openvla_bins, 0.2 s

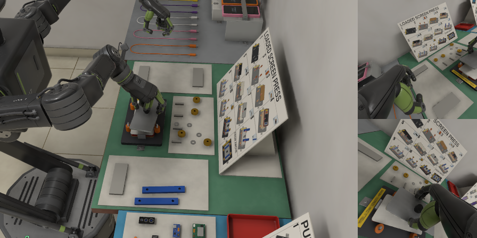R -105 -38 1209, 0 69 72, 98 15 -14, 58, tips 15 12 125, 24 83 125, 7 86 125, -10 42 56, -22 42 51. L -80 -312 1370, -9 88 47, -97 -19 16, 22, tips 16 -21 106, 17 -73 107, 6 -43 74, -10 -40 66, -21 -39 60. Base. Camera 934, 1 -69 -73

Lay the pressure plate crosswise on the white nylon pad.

122 122 139 129 111 111 113 128 128 128 128 128 128 128 128 128 128 128 128 128 128 128 128 128 128 128 128 128 60 128 128 128 128 128 128 128 128 128 128 128 128 128 128 128 128 128 128
